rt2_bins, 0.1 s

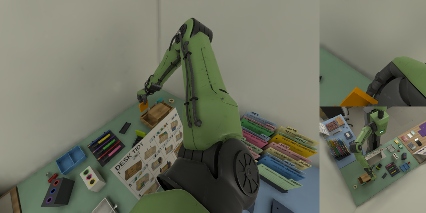R 547 -393 189, 0 0 -100, 100 0 0, 5, tips 15 38 124, 23 58 125, 7 58 125, -10 44 55. Base. Head -49 46. Camera 103 -61 711, 46 -52 -72, -75 -66 0

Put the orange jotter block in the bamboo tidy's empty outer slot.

0 128 128 126 128 128 128 255 128 128 128 128 128 128 128 128 128 128 128 128 128 128 128 128 128
